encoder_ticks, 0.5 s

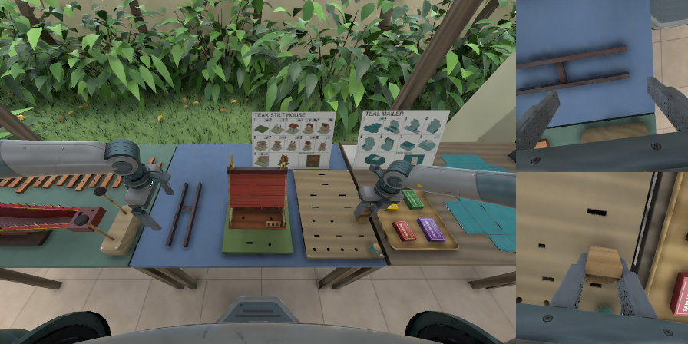R joints 74 65 -108 105 -107 60 -134, 496 -433 844, 0 0 -100, 0 -100 0, 40. L joints 95 62 -119 127 76 -69 -24, 454 330 963, 0 0 -100, -100 2 0, 128. Torso joints 829. Base. Head 0 50. Camera 132 -1 1550, 64 0 -77, 0 -100 0
2892,2793,815,3246,830,2733,519,40,3129,2754,698,3492,2917,1260,1774,128,829,0,0,2048,2048,2616

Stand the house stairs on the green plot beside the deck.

2888,2745,813,3448,727,2818,778,30,3128,2753,697,3490,2917,1261,1773,128,830,0,0,2048,2048,2616
